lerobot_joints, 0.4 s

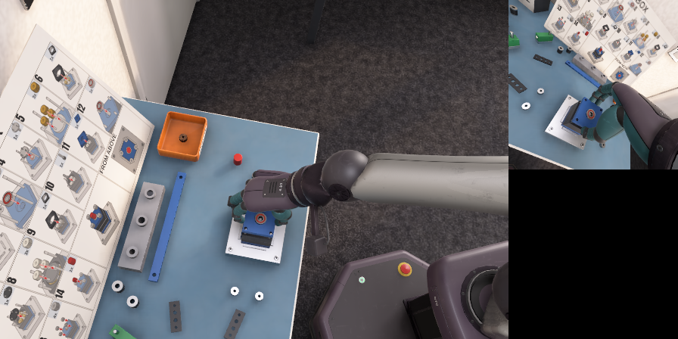R joints 45 11 10 112 15 21 -25, 461 -245 108, 0 0 -100, 91 -41 0, 54, tips 15 12 125, 24 80 125, 6 80 125, -10 43 56, -22 42 51. Torso joints 610. Base. Camera 584 14 925, -15 -40 -91, -97 24 6
{"j1.pos": 45.3, "j2.pos": 11.3, "j3.pos": 10.0, "j4.pos": 112.3, "j5.pos": 15.1, "j6.pos": 20.8, "j7.pos": -24.5, "grip.pos": 56, "thumb_x.pos": 15.1, "thumb_y.pos": 11.9, "thumb_z.pos": 124.5, "index_x.pos": 24.0, "index_y.pos": 80.3, "index_z.pos": 125.3, "middle_x.pos": 6.2, "middle_y.pos": 80.5, "middle_z.pos": 125.4, "ring_x.pos": -9.8, "ring_y.pos": 42.6, "ring_z.pos": 55.6, "little_x.pos": -21.9, "little_y.pos": 41.7, "little_z.pos": 50.8, "t1.pos": 609.8, "forward.pos": 0.0, "left.pos": 0.0, "turn_left.pos": 0.0}

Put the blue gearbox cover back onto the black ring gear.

{"j1.pos": 45.5, "j2.pos": 12.2, "j3.pos": 10.3, "j4.pos": 113.0, "j5.pos": 15.6, "j6.pos": 19.2, "j7.pos": -25.3, "grip.pos": 40, "thumb_x.pos": 15.3, "thumb_y.pos": 23.2, "thumb_z.pos": 123.6, "index_x.pos": 23.5, "index_y.pos": 74.0, "index_z.pos": 125.0, "middle_x.pos": 6.6, "middle_y.pos": 74.2, "middle_z.pos": 124.3, "ring_x.pos": -10.0, "ring_y.pos": 42.0, "ring_z.pos": 56.1, "little_x.pos": -21.6, "little_y.pos": 41.7, "little_z.pos": 50.8, "t1.pos": 609.8, "forward.pos": -0.1, "left.pos": 0.1, "turn_left.pos": 0.0}
